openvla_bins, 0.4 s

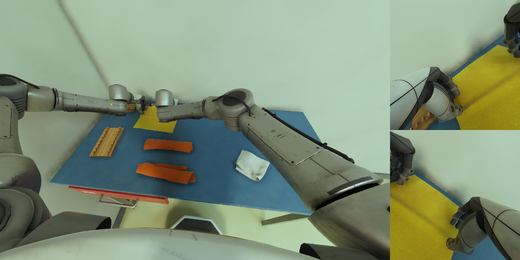R -141 -98 820, 0 62 78, 14 -77 62, 30, tips 14 26 134, 25 72 135, 6 72 135, -11 73 131. L -333 -127 844, 0 62 78, -14 78 -62, 21, tips 16 -32 134, 25 -69 135, 7 -69 135, -12 -70 132. Base. Head 6 50. Camera 736, 0 -64 -77

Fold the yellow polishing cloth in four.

128 132 134 128 128 128 55 129 131 128 128 128 128 128 128 128 128 128 128 128 132 133 128 128 128 52 128 128 128 128 128 128 128 128 128 128 128 128 128 128 128 128 128
